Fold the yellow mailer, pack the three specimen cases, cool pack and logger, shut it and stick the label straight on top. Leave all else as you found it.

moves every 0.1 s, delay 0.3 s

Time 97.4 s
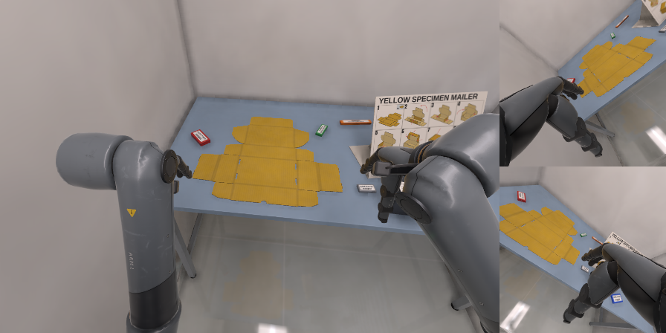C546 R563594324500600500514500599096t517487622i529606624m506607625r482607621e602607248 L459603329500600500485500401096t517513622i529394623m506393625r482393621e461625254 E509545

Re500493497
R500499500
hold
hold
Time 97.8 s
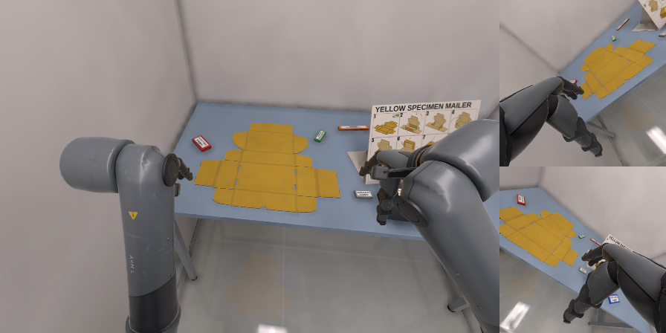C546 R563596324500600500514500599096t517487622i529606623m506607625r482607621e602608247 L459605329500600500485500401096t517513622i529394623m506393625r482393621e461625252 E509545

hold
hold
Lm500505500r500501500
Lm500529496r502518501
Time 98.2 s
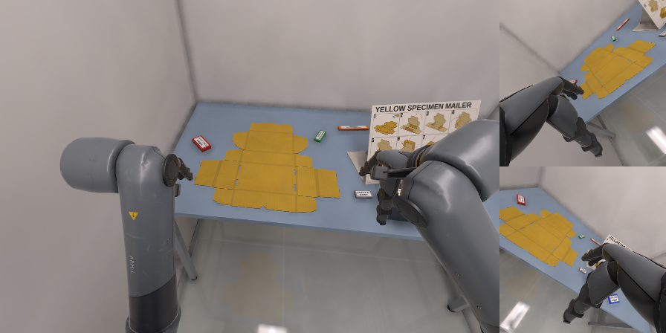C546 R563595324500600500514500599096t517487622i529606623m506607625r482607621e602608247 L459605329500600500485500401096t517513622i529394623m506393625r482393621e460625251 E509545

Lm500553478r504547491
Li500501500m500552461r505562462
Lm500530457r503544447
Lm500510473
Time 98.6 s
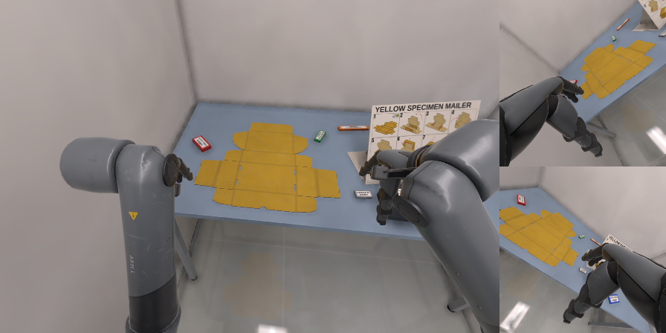C546 R563595324500600500514500599096t517487622i529606623m506607625r482607621e602608247 L459605329500600500485500401086t517513622i529394623m506425619r484416621e461625252 E509545

Lm500501490
Lm500501497r500500495
hold
Rm500495500r500499500
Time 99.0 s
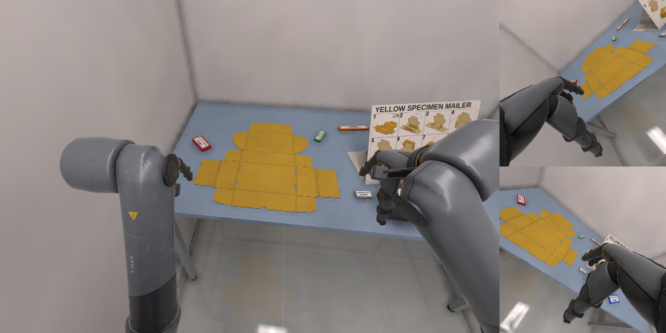C546 R563595324500600500514500599096t517487622i529606623m506607625r482607621e602608247 L459605329500600500485500401071t517513622i529395624m506455576r487460568e461625252 E509545

Rm500471496r502482501
Rm500447478r504452490
Ri500499500m500448461r505439462
Rm500469457r503458451
Rr501484463
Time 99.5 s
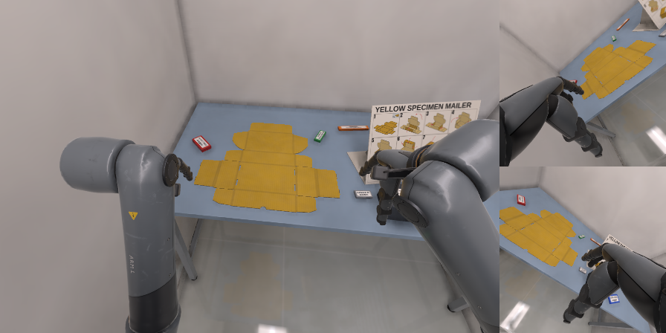C546 R563595324500600500514500599087t517487622i529606623m506575619r484583621e602608247 L459605329500600500485500401071t517513622i529395624m506456575r487460567e460625252 E509545

Rm500499490r500497481
Rm500500497r500500492
R500502500t500502501i499494502r500500496 L501501501500501500500t500498501i499506502
R497517503502495500500t500507502i499487502 L508516506502506499500t500493502i499513502e484504485
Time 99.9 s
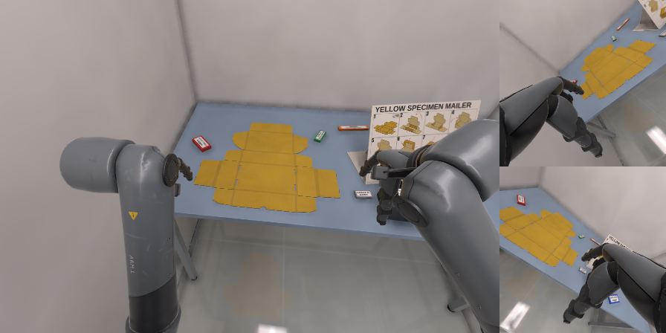C546 R563595324500600500514500599071t517487622i529605624m506544577r487541573e602608247 L459605329500600500485500401071t517513622i529395624m506456575r487460567e461625252 E509545

R494534506504489500500t500511502i499485499 L518534513505513498500t500489502i499515499e464507471
R492542506504486500500t500511501i499489497 L522543515506516498500t500489501i499511497e453506469
R491545507505486501500t500511498i499491490 L523545515506517497500t500489498i499509490e449501476
R491545508505486501500t500510493i499489486 L524545516506518496500t500490493i499511486e448496485
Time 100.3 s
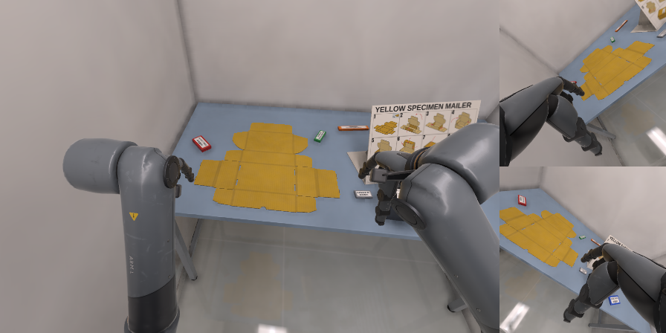C546 R562600325499600502509498600062t517491623i528595626m506544575r487541567e602609240 L461610331500600502479502402062t517509623i528405626m506456575r487460567e453627246 E509545

R492546508505486500500t500511487i499490488 L524546517506518496500t500489487i499511488e456494492
R493546508505486500500t500511486i500497494 L523546516506517496500t500489486i500503494e474495497
R493546507505486501500t500508492i500502500 L523543515506516497500t500492492i500498500e488497501
R493545507505487501500t500503500i500495498m500500499r500500499 L515527510504510498500t500497500i500505499m500500499r500500499e496499502
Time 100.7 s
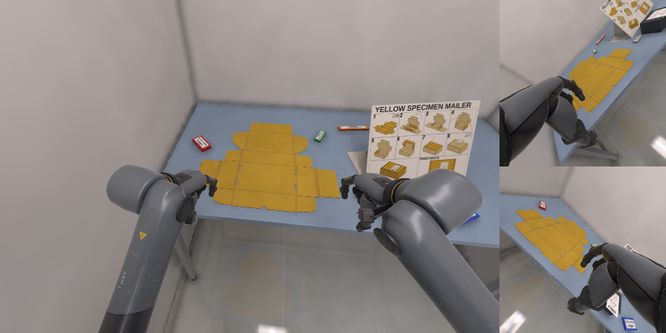C546 R559619329498600508488492599038t517507620i527579613m506544575r487541567e602611228 L472629338505599509455510412038t517493620i527421613m506456575r487460567e433626240 E509545

R492543507505487501500t500499499i500499499 L506510504t500501499i500501499
R495528504504491501500t500501498i500499499 L501501501501501499500t500500499i500500499
Rt501508496i500495498m500500498r500500498 Lt501492496i500505498m500500498r500499498
R499501500t500502499i500499501m500500501r500500501 L499500499t500498498i500501500m500500501r500500501
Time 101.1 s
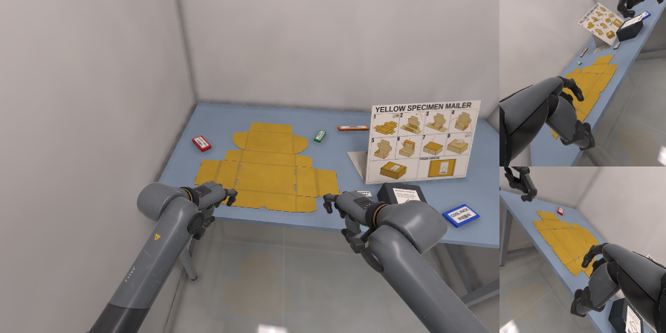C546 R555639332495599514469485594027t517516610i527575609m506544575r487541567e601612222 L480643344510599513440516422027t517484610i526425609m506456575r487460567e430625240 E509545

Ri500501501r500500501 Lt500500499m500500501r500500501
Rm500500501 L500500500
R500500500
E493500
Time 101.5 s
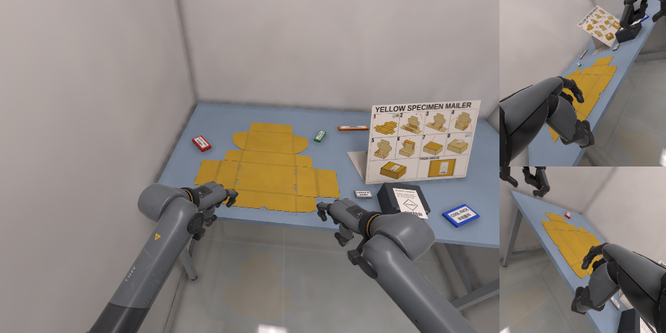C546 R554644333494598516464482591024t518519608i526574609m506544575r487541567e602612222 L480644344511598514439517422024t518481607i526426609m506456575r487460567e430625240 E509545

E471501
E440502
E412502
E400502
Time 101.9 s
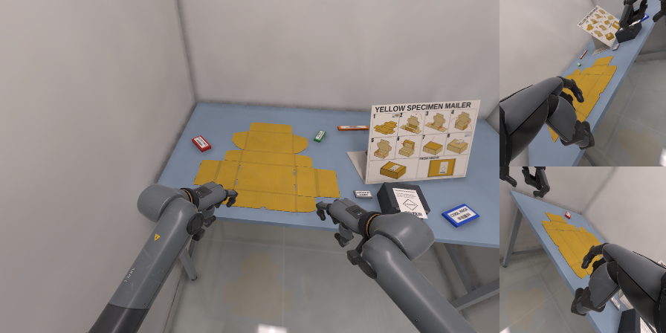C546 R551644335493598516460482590025t517518608i527575609m506544575r487541567e602612225 L476643343510598514442517420025t517482607i526426609m506456575r487460567e429625237 E507545

E409502
E438502
hold
hold
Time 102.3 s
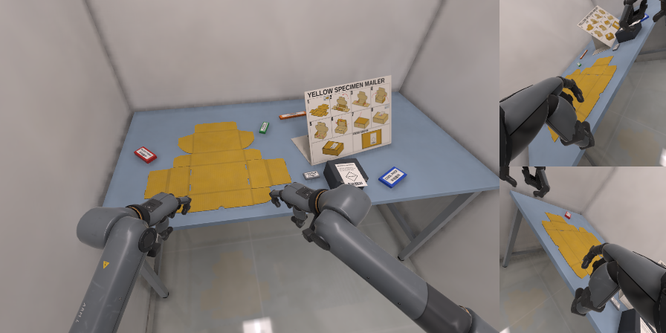C546 R512643345488598513433482572026t517518608i527575609m506544575r487541567e597612259 L439643328505598517472517406025t517482607i526426609m506456575r487460567e430625213 E487546

hold
hold
hold
hold
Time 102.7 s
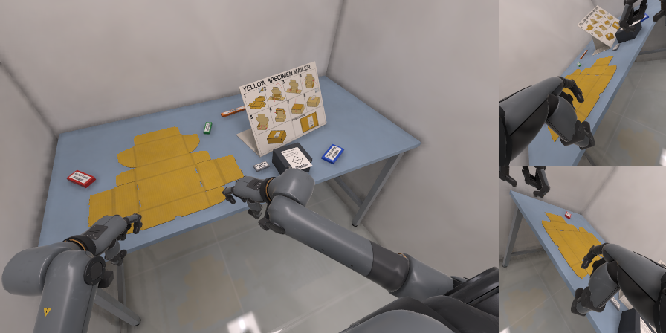C547 R494643346486598511422482560026t517518608i527575609m506544575r487541567e591611273 L424643317502598517487518402025t517482607i526426609m506456575r487460567e434625202 E478546

hold
B507500492
B521500476
R500501502 L500501503 B537499456
B547498443
R501503506 B551497440
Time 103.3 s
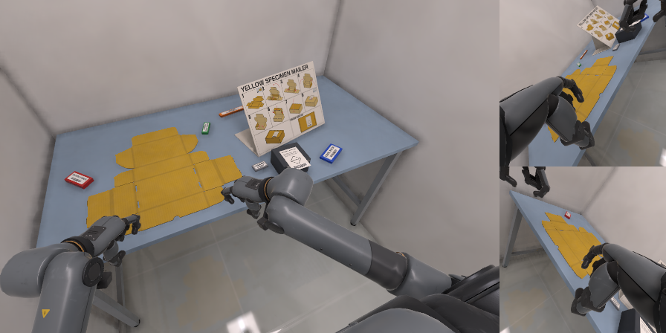C546 R493643346486598511422482560026t517518608i527575609m506544575r487541567e591612276 L424643318502598518487518402025t517482607i526426609m506456575r487460567e432625206 E478546

B546498447
B535498460
R501498495 B519499479
R500497495 B510500501
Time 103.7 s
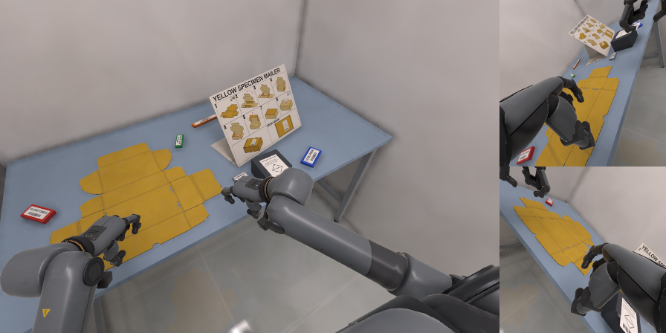C547 R494644345486599510422483560026t517518608i527575609m506544575r487541567e592611273 L424644317502599517487517402025t517482607i526426609m506456575r487460567e433625204 E478546

R499497496 L500498495 B514500524
R497499499 L498500498 B527501541
L496503503 B539502554
B546502560
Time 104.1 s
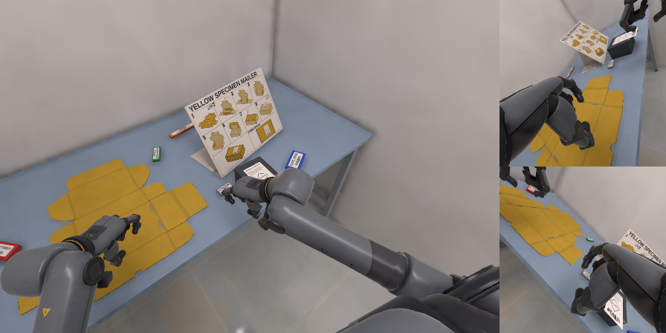C546 R493643346486598511422482560026t517518608i527575609m506544575r487541567e589611276 L424643317502598517487517402025t517482607i526426609m506456575r487460567e433625203 E478546

R498502503 B546502560
R499499498 B540502553
B528501539
B514500518
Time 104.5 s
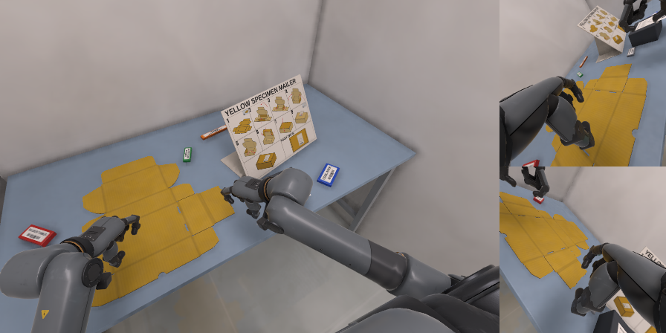C547 R493644345486598511422483560026t517518608i527575609m506544575r487541567e589611277 L424643316502599517487517402025t517482607i526426609m506456575r487460567e433625201 E478546

R503498497 L503497498
R505498498
R503499499
hold
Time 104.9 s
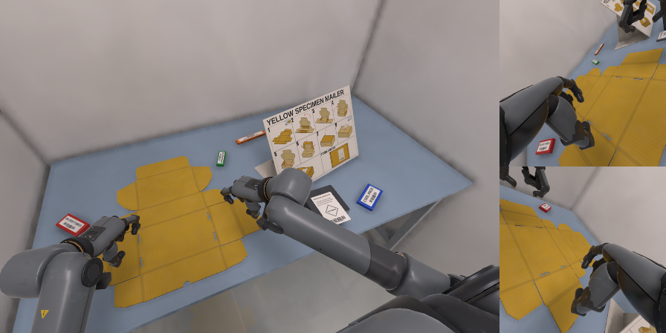C547 R494644345487599510422483560026t517518608i527575609m506544575r487541567e592611273 L424644316503598517487517402025t517482607i526426609m506456575r487460567e435625201 E478546

hold
hold
hold
hold
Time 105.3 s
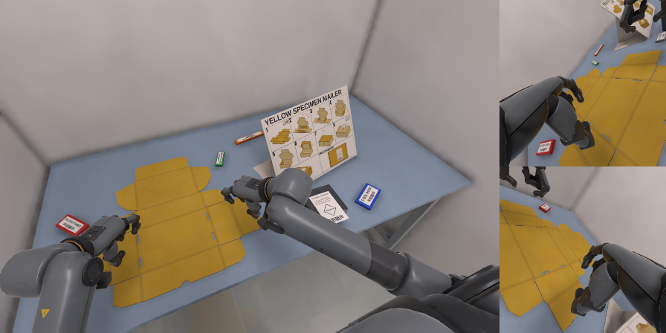C547 R493643346486598511422482560026t517518608i527575609m506544575r487541567e591611274 L424643317502598517487517402025t517482607i526426609m506456575r487460567e433625202 E478546

E512502
E537506
E565511
E580514
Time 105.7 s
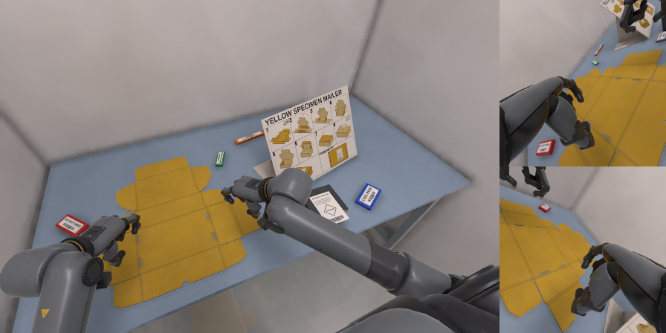C547 R494643346486598511422482560026t517518608i527575609m506544575r487541567e591611274 L424643317502598517487518402025t517482607i526426609m506456575r487460567e433625202 E478546

E573514
E548509
hold
hold
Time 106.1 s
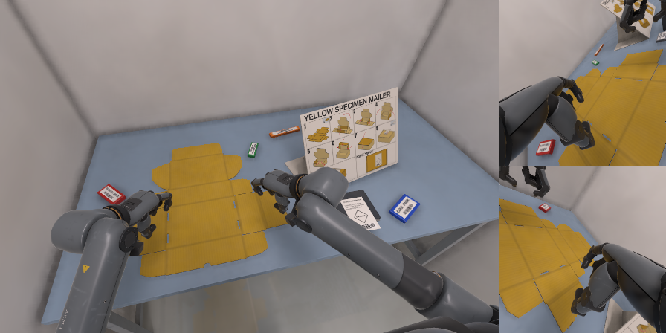C549 R524642344489598514440482578026t517518608i527575609m506544575r487541567e600610249 L449642334507598516462517409025t517482607i526426609m506456575r487460567e429624221 E493549

hold
hold
hold
hold
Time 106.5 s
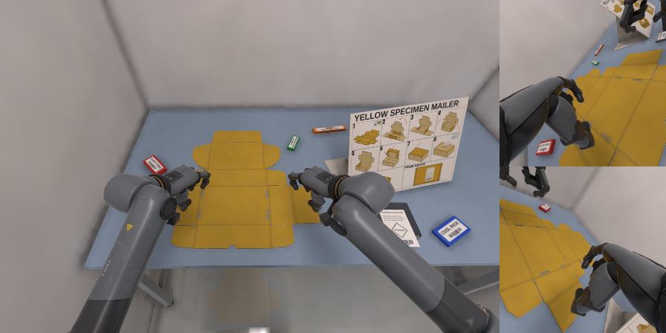C551 R538642341491598515450482585026t517518608i527575609m506544575r487541567e601610238 L463642340509598515452517414025t517482607i526426609m506456575r487460567e429623230 E500550

R498509520500495500500 L491509520500505500500
R495519540500491500500 L481519539500509500500
R494523551499489500500 L475523550499511500500
R494523550499489500500 L475523550499511501500
R495521548500489500500 L475521548500510501500
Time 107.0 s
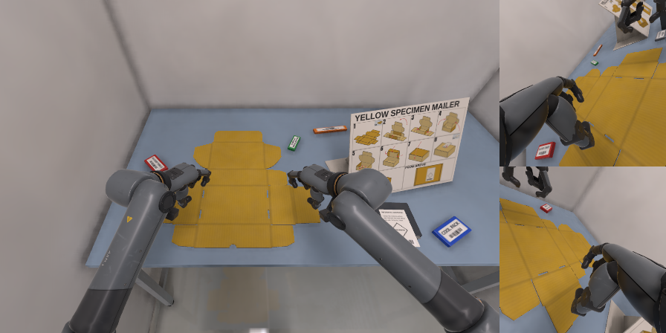C550 R536647352490598514443483580026t517518608i527575609m506544575r487541567e601609247 L458647351510599514444517419025t517482607i526426609m506456575r487460567e424622239 E500550

R495520545500489500500 L476520545501510500500e494482550
R495522546500489500500 L477521546501511500500e499478553
R495526544500489500500 L478525544500511500500e504474555
R495534534501493500500 L482535534500508500500
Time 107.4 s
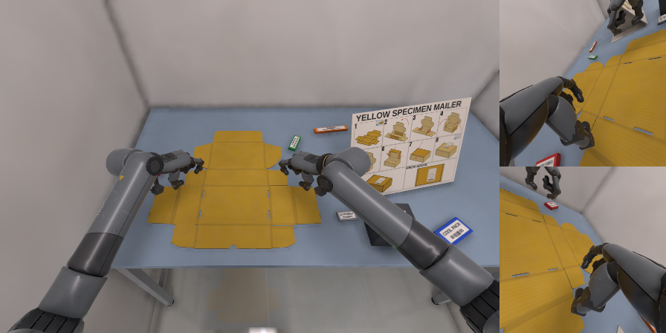C550 R534657372488599511430484570026t517518608i527575609m506544575r487541567e596605268 L448656371511599511431516429025t517482607i526426609m506456575r487460567e419616260 E500550

R497540519501497500500 L489542521
R499531506 L496532508501501501500
R500517500 L499517501
R501510499 L500510499
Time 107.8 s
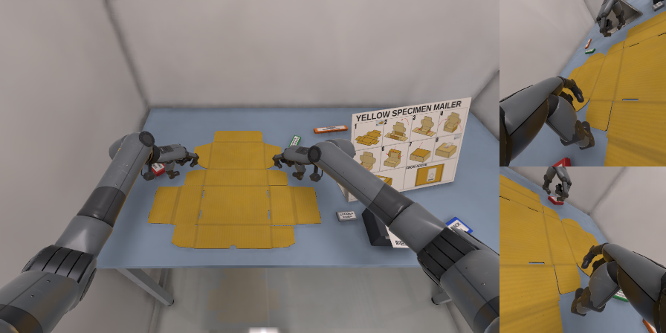C551 R532672383488599509424484563026t517518608i527575609m506544575r487541567e584601283 L441672383513599510425516436025t517482607i526426609m506456575r487460567e423606279 E500550

R501511500 L500511499
R499511501 L500512500
R499510500 L500510501
R500506500 L500506500
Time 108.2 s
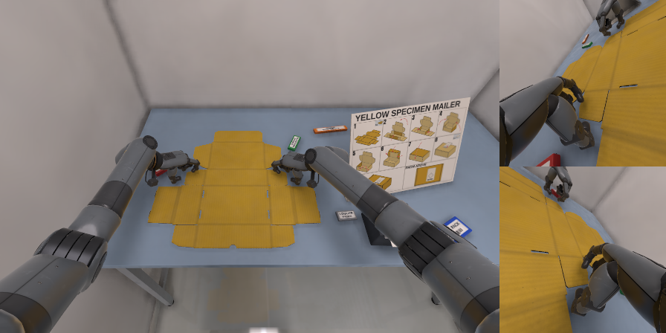C550 R532676384488599510424484563026t517518608i527575609m506544575r487541567e579602285 L441676384512599510425516436025t517482607i526426609m506456575r487460567e425604283 E500550

R501505499 L500503499
hold
hold
R497503496 L502502498
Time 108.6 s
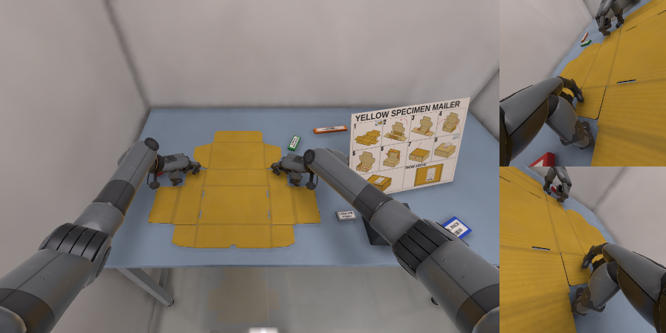C550 R532678385488599511424484563024t517519607i527575609m506544575r487541567e577602287 L441678384512599511425516436025t517482607i526426609m506456575r487460567e426603285 E500550

R495502493 L505501495t500500501
R493501491t500498502 L506501493
R494500489 L507500492t500501501
R500500485500499500500t501498501 L507500492t500501501
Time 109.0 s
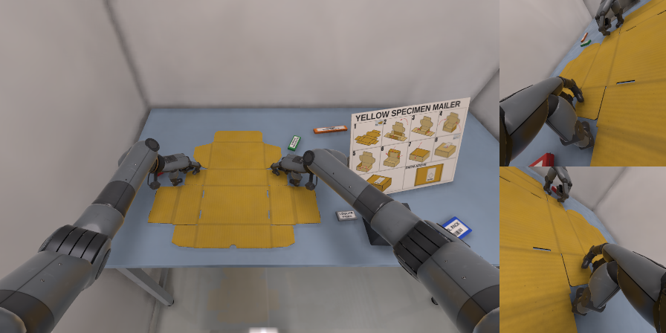C551 R531678383488599510424484563025t517518607i527575609m506544575r487541567e578603285 L442678383512599511425516436025t517482607i526426609m506456575r487460567e426605282 E500550

R506501480499498500500 L507500491
R509501478499496499500 L509500486500501500500
R511501478499494499500t501500500 L511500481499502500500t501500500
R511501479499492500500t501500500 L512500480499504500500
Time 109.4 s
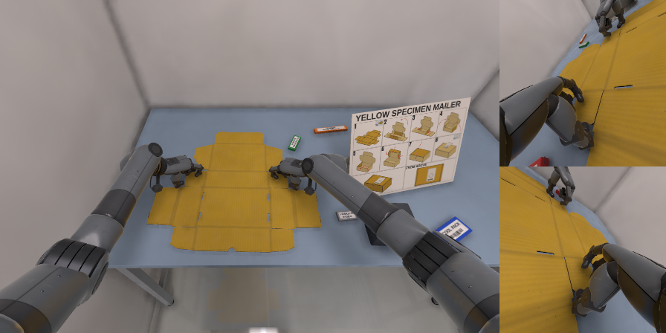C551 R531678377488599510423485562026t517517608i527575609m506544575r487541567e584605279 L445678379512599511425516436025t516483608i526426609m506456575r487460567e425608277 E500550

R510501479499491500500 L511501480500505501500
R509500479500488500500t501500500 L511501480500507501500
R508500478499486500500 L512501479499510500500t501499500
R508501478499484499500 L512501479499512500500
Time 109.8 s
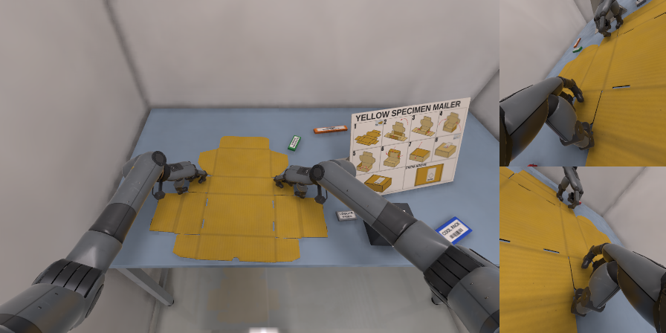C551 R535678368489599508417486553026t517517608i527575609m506544575r487541567e590605274 L450678371511599509421514440025t517483608i526426609m506456575r487460567e423613269 E500550

R507500479499484499500 L511501478499514501500
R504500487499489500500 L511501478499516501500
R502500495t499500500 L512501479499516500500
L507501487500510500500t501500499
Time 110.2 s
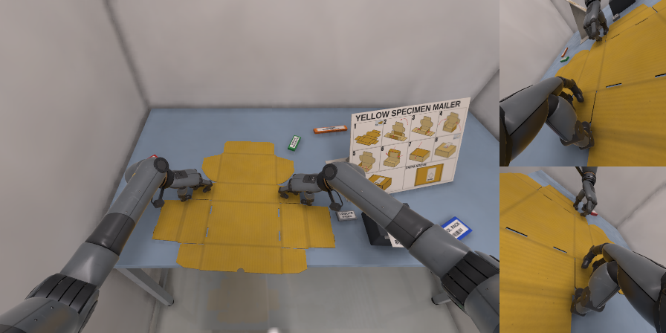C551 R539678358489599505407488533026t518517608i527575609m506544575r487541567e595603272 L455678362511599506412513455025t517482608i526426609m506456575r487460567e422614265 E500550

Rt500501499 Lt502499499
R498500501t500502499
hold
R499500501500499500500 L502500500500501499500
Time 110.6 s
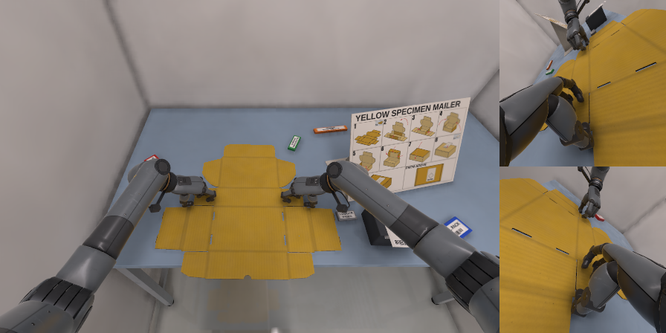C550 R540678357488599504405488530027t517516608i527575609m506544575r487541567e595603272 L457678356511599505406512469026t517483608i526426609m506456575r487460567e420614264 E500550

R502499503500493500500t501502499 L499499502500508499500
R505497506500486500500t501502499 L497498506500515500500t502498499
R504499510500481500500 L498500509499520500500t501499499
R500503510500480500500 L501502509499521500500t499500500
